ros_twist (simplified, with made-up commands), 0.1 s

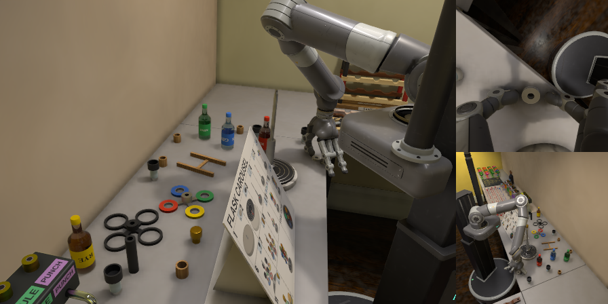R 476 -59 4, 1 0 -100, -100 0 -1, 46, tips 0 -36 158, 30 122 159, 0 33 160, -30 124 157. Base. Camera -480 758 660, 80 -37 -47, -40 -91 3

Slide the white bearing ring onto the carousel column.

twist: {linear: {x: 0.000, y: 0.000, z: 0.000}, angular: {x: 0.00, y: 0.00, z: 0.00}}
gripper: {position: 0.038}
thumb: {thumb_x: 0.000, thumb_y: 0.000, thumb_z: 0.000}
index: {index_x: 0.000, index_y: 0.000, index_z: 0.000}
middle: {middle_x: 0.000, middle_y: 0.000, middle_z: 0.000}
ring: {ring_x: 0.000, ring_y: 0.000, ring_z: 0.000}
cmd_vel: {linear: {x: 0.000, y: 0.000}, angular: {z: 0.00}}
